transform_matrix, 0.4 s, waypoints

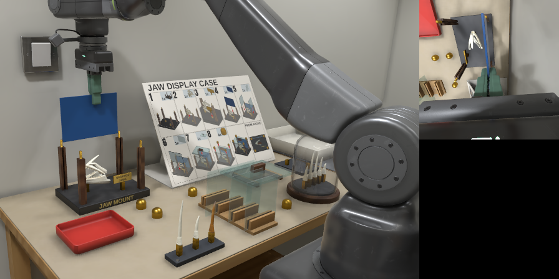R 772 79 239, 0 -1 -100, 100 0 0, 2. Base. Camera -178 545 436, 72 -64 -27, -66 -75 4
matrix: -0.004 1.000 -0.005 0.772 1.000 0.004 -0.005 0.079 -0.005 -0.005 -1.000 0.239; gripper: 0.002
base: 0.000 0.000 0.000

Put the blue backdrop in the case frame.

matrix: -0.004 1.000 -0.004 0.772 1.000 0.004 -0.005 0.079 -0.005 -0.004 -1.000 0.229; gripper: 0.000
